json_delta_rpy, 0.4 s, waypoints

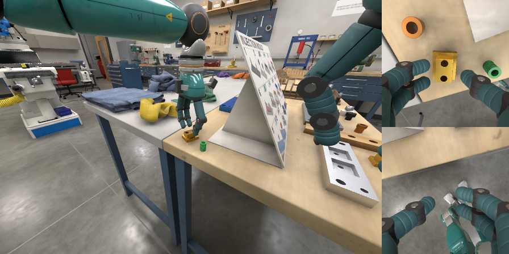R 311 -122 1004, 12 -6 -99, -64 -77 -3, 24, tips 0 -21 146, 12 20 146, -12 20 147. L 528 60 893, 0 1 -100, -79 -62 -1, 35, tips 0 27 145, 12 -26 147, -12 -26 147. Base. Head 8 28. Camera 199 13 1067, 87 12 -47, 14 -99 0

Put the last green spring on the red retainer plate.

{"right": {"position": {"x": 0.0, "y": 0.0, "z": 0.2}, "thumb": {"thumb_x": 0.0, "thumb_y": -0.3, "thumb_z": 0.3}, "index": {"index_x": 0.0, "index_y": 0.4, "index_z": 0.7}, "middle": {"middle_x": 0.0, "middle_y": 0.1, "middle_z": 0.2}}, "left": {"position": {"x": 0.0, "y": 0.2, "z": -15.2}, "rotation": {"roll": -0.1, "pitch": -0.2, "yaw": 0.0}, "thumb": {"thumb_x": 0.0, "thumb_y": 0.0, "thumb_z": 0.1}, "index": {"index_x": 0.0, "index_y": -0.3, "index_z": 0.1}, "middle": {"middle_x": 0.0, "middle_y": -0.3, "middle_z": 0.1}}, "base": {"forward": 0.0, "left": -0.2, "turn_left": 0.0}}
